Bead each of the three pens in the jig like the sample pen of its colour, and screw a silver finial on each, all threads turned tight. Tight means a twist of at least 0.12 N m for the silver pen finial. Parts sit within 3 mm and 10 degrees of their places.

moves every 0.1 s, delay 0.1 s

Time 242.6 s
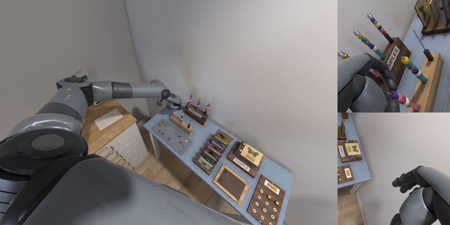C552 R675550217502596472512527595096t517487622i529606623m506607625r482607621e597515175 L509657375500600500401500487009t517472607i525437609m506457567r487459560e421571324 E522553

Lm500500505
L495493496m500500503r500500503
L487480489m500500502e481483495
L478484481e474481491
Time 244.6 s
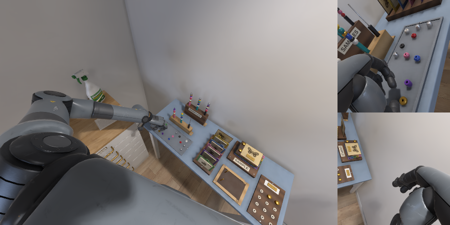C552 R675550217502596472512527595096t517487622i529606623m506607625r482607621e597515175 L482684352500600500401500487010t517472607i526435609m506457575r487460566e406576312 E522553

L500511501e506504502
L500508500
L500506500
hold
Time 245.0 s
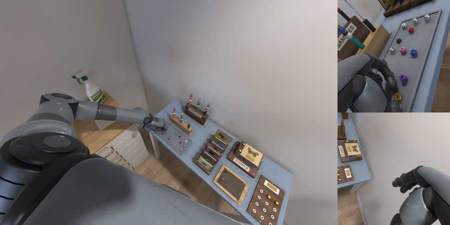C552 R675550217502596472512527595096t517487622i529606623m506607625r482607621e597515174 L482689352500600500401500487010t517472607i526435609m506457575r487460566e408578313 E522553

L500501500
hold
hold
Lt501498500i500503500
Lt500496500i499505500
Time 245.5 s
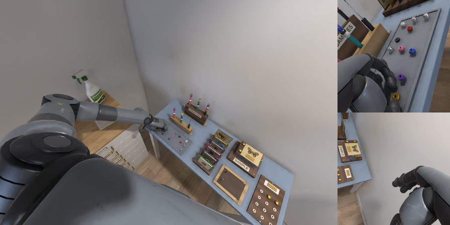C552 R675550217502596472512527595096t517487622i529606623m506607625r482607621e597515174 L482689352500600500401500487010t517472607i526436609m506457575r487460566e408579313 E522553

hold
Lt500497500i500505500
Li499505500
Li499505500
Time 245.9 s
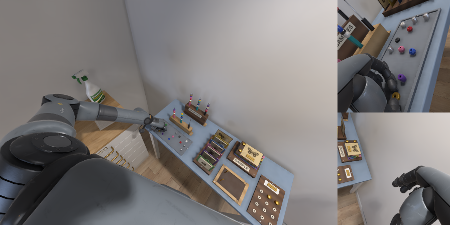C552 R675550217502596472512527595096t517487622i529606623m506607625r482607621e597515174 L482689352500600500401500487002t517468607i525442609m506457575r487460566e408579313 E522553

Lt500498500i500505500
Lt500500499i500501498m500500499
Lt501497498i500503497m500500497r500500497
hold
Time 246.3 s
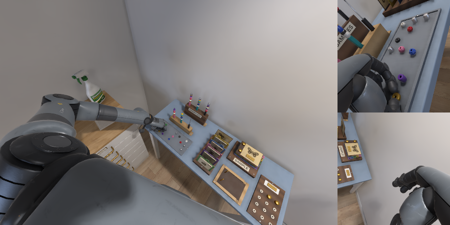C552 R675550217502596472512527595096t517487622i529606623m506607625r482607621e597515175 L482689352500600500401500487002t517469607i525444608m506457574r487460566e408579313 E522553

L500499500t501495499i500504499m500500497r500500497
L500495500m500500497r500500497
L501488501m500500497r500500497
L505472504m500500497r500500497
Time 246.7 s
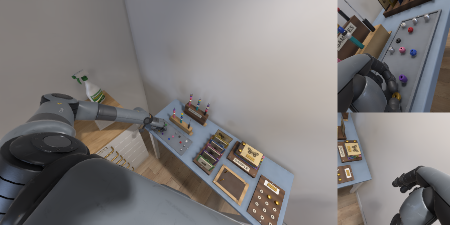C552 R675550217502596472512527595096t517487622i529606623m506607625r482607621e597515174 L482687352500600500401500487002t517468608i525444610m506457570r487460561e407577313 E522553

L510457509
L516453515m500500497r500499498
L522455519
L526458523
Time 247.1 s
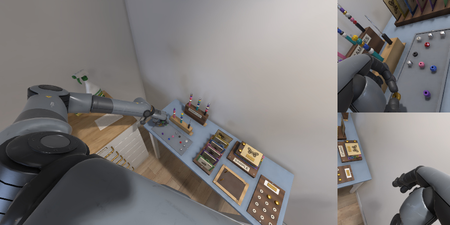C552 R675550217502596472512527595096t517487622i529606623m506607625r482607621e597515175 L489668358500600501401500487002t517468608i525444610m506456566r487459559e405569315 E522553

L527461525m500499499r500499499e513488514
L528461525e516489515
L528462525e517491514
L528469526
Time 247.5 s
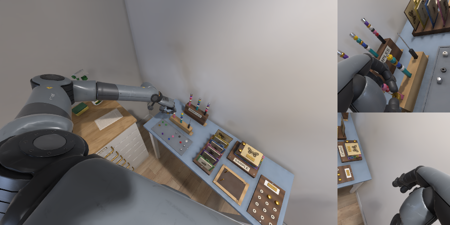C552 R675550217502596472512527595096t517487622i529606623m506607625r482607621e597515174 L501651369500600500401500487002t517468608i525444610m506456565r487458558e412564321 E522553

L527478524
L517489515
L506496506
hold
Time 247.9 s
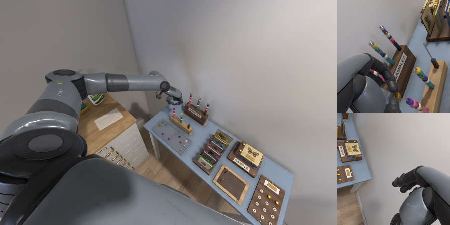C552 R675550217501596472512527595096t517487622i529606623m506607625r482607621e597515174 L508645376499600500401499487002t517468608i525444610m506456565r487458558e418564325 E522553

hold
hold
hold
L498505495
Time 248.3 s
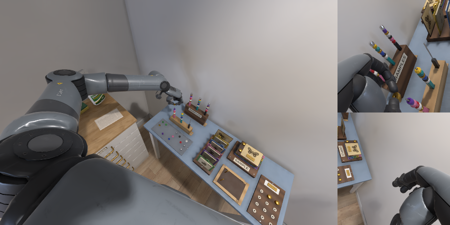C552 R675550217502596472512527595096t517487622i529606623m506607625r482607621e597515175 L508645376500600500401500487002t517468608i525444610m506456565r487458558e418564325 E522553

L496509492
L497509494
L500506500
L502505502
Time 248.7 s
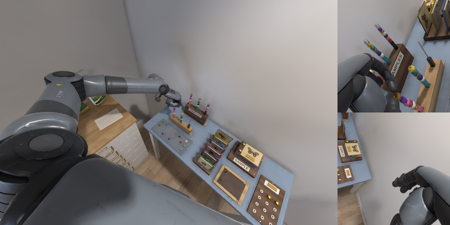C552 R675550217502596472512527595096t517487622i529606623m506607625r482607621e597515175 L508648374500600500401500487002t517468608i525444610m506456565r487458558e418565324 E522553

L503506503
L503508502
L501509500
L499506499
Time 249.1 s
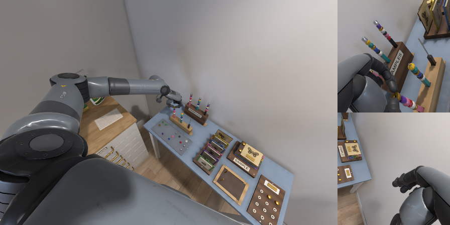C552 R675550217502596472512527595096t517487622i529606623m506607625r482607621e597515174 L508651375500600500401500487002t517468608i525444610m506456565r487458558e419567324 E522553

hold
hold
hold
Lt500497498i500503498
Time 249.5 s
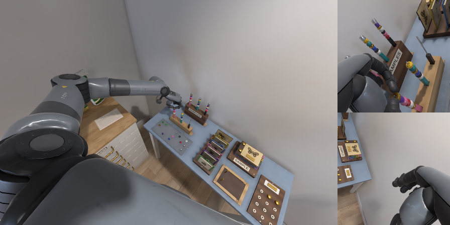C552 R675550217502596472512527595096t517487622i529606623m506607625r482607621e597515175 L508652375500600500401500487002t517468608i525444610m506456565r487458558e419568324 E522553

Lt500499499i500501499
Lt500501500i500499500
Lt500501500i500498500
Lt500503500i500497500
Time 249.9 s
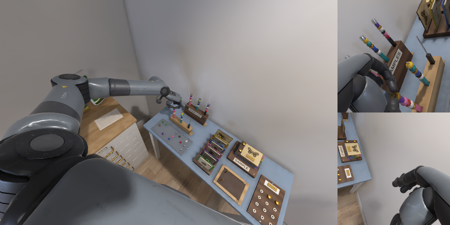C552 R675550217502596472512527595096t517487622i529606623m506607625r482607621e597515175 L508652375500600500401500487003t517469608i525443609m506456565r487458558e419568324 E522553

Lt500506500i501492500m500501504r500501504
Lt500504500m500500506r500501505
Lm500500507r500501506
L500499499m500500505r500501505
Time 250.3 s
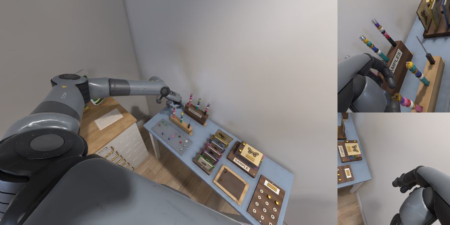C552 R675550217502596472512527595096t517487622i529606623m506607625r482607621e597515175 L508652375500600500401500487012t517473608i526435609m506456571r487459563e419568324 E522553

L502491493t500499500m500500503
L504485485m500500502
L505490478r500500501
L506500473500499500500
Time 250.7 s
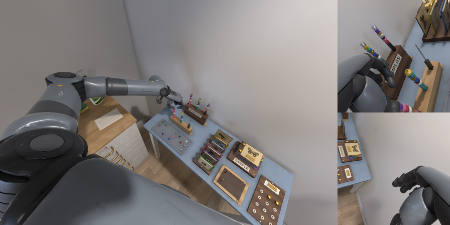C552 R675550217502596472512527595096t517487622i529606623m506607625r482607621e597515175 L510648369500600501401500487011t517473608i526435609m506456575r487460566e416565323 E522553

L506508472500496500500
L506511472500493500500
L506513472500488500500
L506513472500484500500
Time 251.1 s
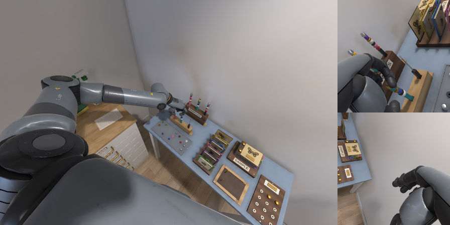C552 R675550217502596472512527595096t517487622i529606623m506607625r482607621e597515174 L512652357499600501403499476011t517473608i526435609m506456575r487460567e412569320 E522553

L506512472500483499500
L506512472500482499500
L505513473500482500500
L505514474500482500500
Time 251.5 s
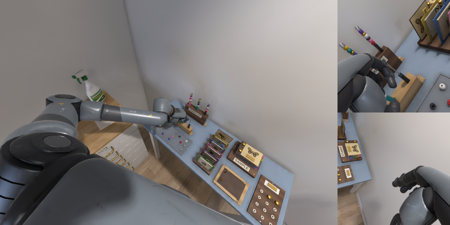C552 R675550217502596472512527595096t517487622i529606623m506607625r482607621e597515175 L515657345499600500413499452011t517473608i526435609m506456575r487460567e410584312 E522553

L506516476501482500500
L505519477501482500500
L504522480500483500500e509529478
L503525484500483500500e511526479
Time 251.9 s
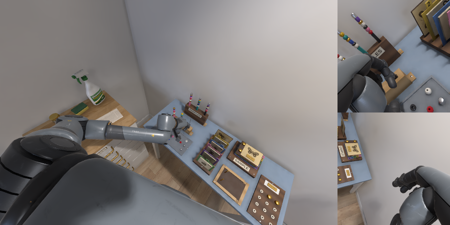C552 R675550217502596472512527595096t517487622i529606623m506607625r482607621e597515175 L517665335499600500429499430011t517473608i526435609m506456575r487460567e413598302 E522553

L502528488501486500500e511524481
L501530492501491500500
L501530496500495500500
L500528499
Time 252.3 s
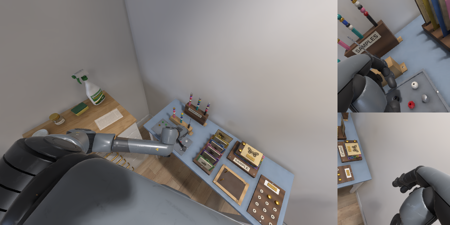C552 R675550217502596472512527595096t517487622i529606623m506607625r482607621e597515175 L518678331499600500441500420011t517473608i526435609m506456575r487460567e417607294 E522553

L500518500
hold
hold
hold
L499500500
